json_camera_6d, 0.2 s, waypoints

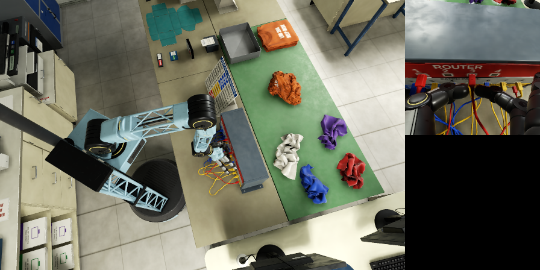R 173 123 1528, 71 16 68, 19 89 -41, 9, tips 0 -18 157, 30 119 162, 0 14 160, -30 127 155. Camera 1659, -5 -37 -93
{"arm": {"position": [0.173, 0.123, 1.528], "rotation": [0.673, -0.425, -0.605, 0.191, 0.890, -0.413], "gripper": 0.009, "thumb": [0.000, -0.018, 0.157], "index": [0.030, 0.119, 0.162], "middle": [0.000, 0.014, 0.160], "ring": [-0.030, 0.127, 0.155]}}

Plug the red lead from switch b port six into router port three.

{"arm": {"position": [0.142, 0.122, 1.511], "rotation": [0.664, -0.431, -0.611, 0.199, 0.889, -0.411], "gripper": 0.021, "thumb": [0.000, -0.025, 0.157], "index": [0.030, 0.122, 0.159], "middle": [0.000, 0.022, 0.160], "ring": [-0.030, 0.126, 0.156]}}
